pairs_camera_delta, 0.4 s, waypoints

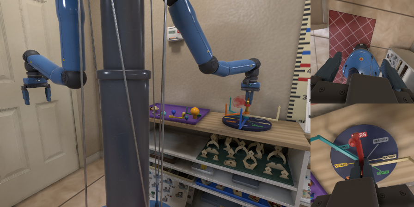R 566 -7 1037, 1 98 21, 81 12 -57, 9. L -624 -15 913, -2 97 23, 52 -18 83, 94. Base. Camera 339, -1 -98 -21

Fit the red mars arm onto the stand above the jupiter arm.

R: position x=+0 y=+33 z=+7 rotation rx=+0.1 ry=+0.0 rz=-0.2 grip=-9 | L: position x=+0 y=+0 z=+0 rotation rx=-0.1 ry=+0.0 rz=+0.0
